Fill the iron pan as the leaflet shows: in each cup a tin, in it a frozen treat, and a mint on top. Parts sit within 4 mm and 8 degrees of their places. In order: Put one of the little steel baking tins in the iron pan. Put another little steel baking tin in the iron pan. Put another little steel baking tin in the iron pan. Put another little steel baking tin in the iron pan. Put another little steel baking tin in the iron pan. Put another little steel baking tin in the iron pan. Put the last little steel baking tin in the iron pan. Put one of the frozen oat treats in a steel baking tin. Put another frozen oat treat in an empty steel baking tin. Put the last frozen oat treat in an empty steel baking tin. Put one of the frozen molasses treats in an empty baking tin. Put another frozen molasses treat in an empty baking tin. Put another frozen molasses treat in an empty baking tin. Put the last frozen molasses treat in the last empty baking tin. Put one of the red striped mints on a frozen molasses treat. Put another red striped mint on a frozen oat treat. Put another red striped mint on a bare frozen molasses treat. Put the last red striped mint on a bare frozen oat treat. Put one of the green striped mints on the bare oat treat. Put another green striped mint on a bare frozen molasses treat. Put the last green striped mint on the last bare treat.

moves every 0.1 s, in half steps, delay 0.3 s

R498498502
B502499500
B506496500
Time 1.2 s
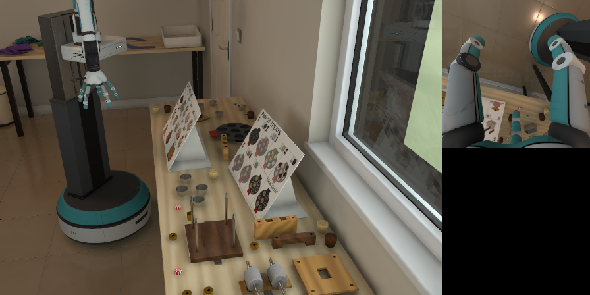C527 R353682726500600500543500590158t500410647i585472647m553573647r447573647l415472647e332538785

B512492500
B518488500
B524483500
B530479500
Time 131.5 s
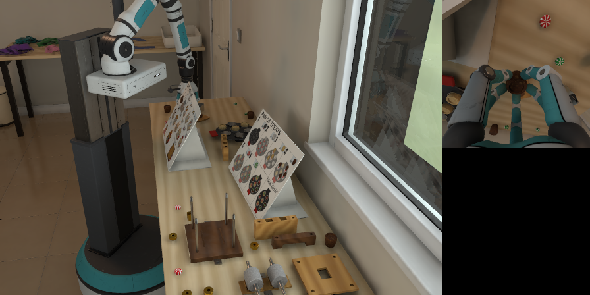C527 R459709773501600500542499591035t500475646i525492646m515521646r485521646l476492646e434552745

R602478489500500500500
R598484469
R592488450
R588490437
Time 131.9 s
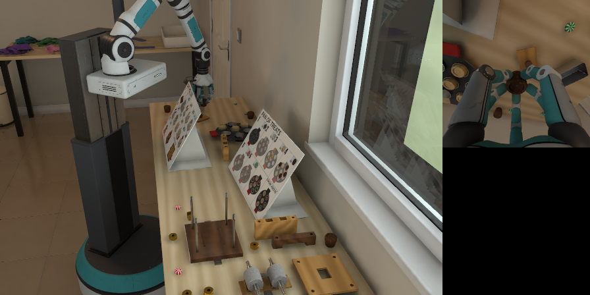C527 R480701778500600500542500591035t500475646i525492646m515521646r485521646l477492646e439552741

R582494430
R577498424
R575502423
R573506423
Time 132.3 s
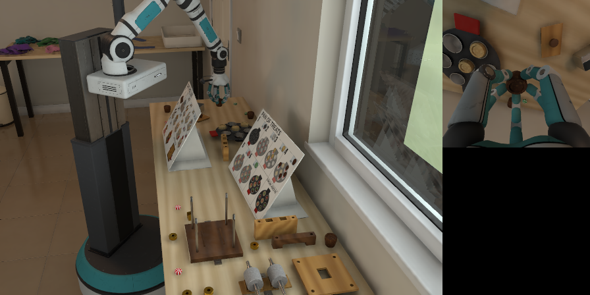C527 R501699768500600500542500591035t500475646i525492646m515521646r485521646l477492646e448555734

R571512424
R571520424
R566528427
R559536434
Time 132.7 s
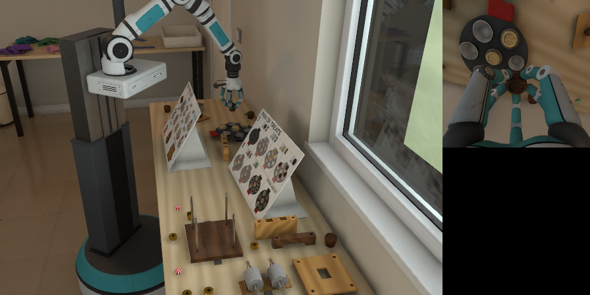C527 R517699752500600501542500591035t500475646i525492646m515521646r485521646l477492646e456560725

R541538449
R524530467
R509516484
R501506494
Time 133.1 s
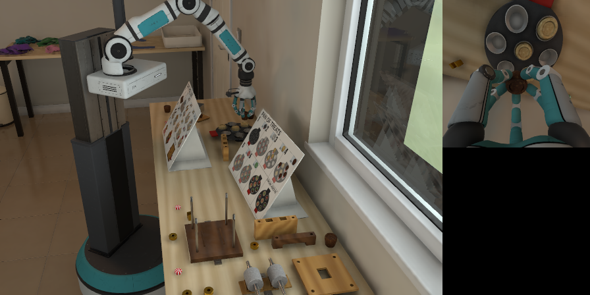C527 R532706737499600501542500591035t500475646i525492646m515521646r485521646l477492646e465569718

hold
hold
hold
hold
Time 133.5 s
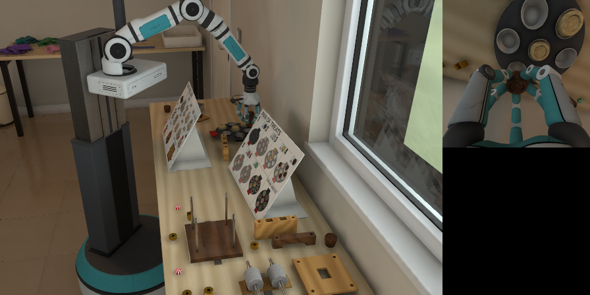C527 R536711733500600500541500591035t500475646i525492646m515521646r485521646l476492646e468573716

R496496501
hold
R496496501
hold
Ri493502497r504493496l507503497
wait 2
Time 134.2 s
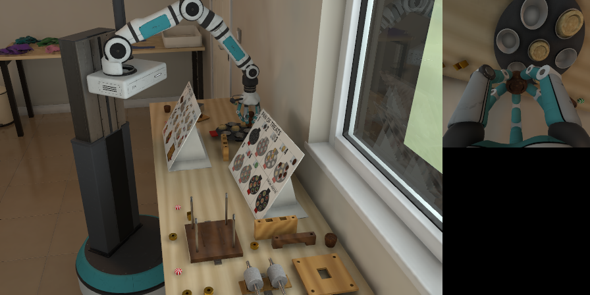C527 R536711733500600500542500591035t500475646i525492646m515521646r485521646l476492646e467573716

R496506499
R496518499
R498532500
R498540500
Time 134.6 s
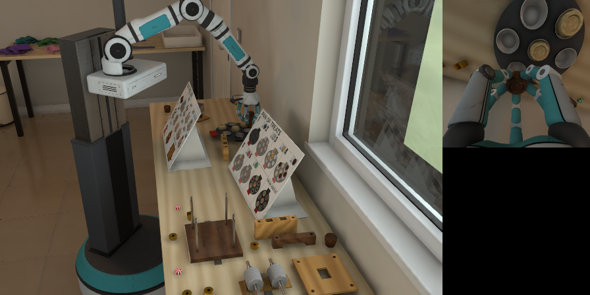C527 R536711733500600500542500591035t500475646i525492646m515521646r485520646l476492646e467573716

R498538498
R498530498t500504499i495502498m496495498r503495498l505502498
R496520499t500501499i498501499m499498499r501498499l502501499
R496512501t500499500i501500500m500501500r500501500l499500500
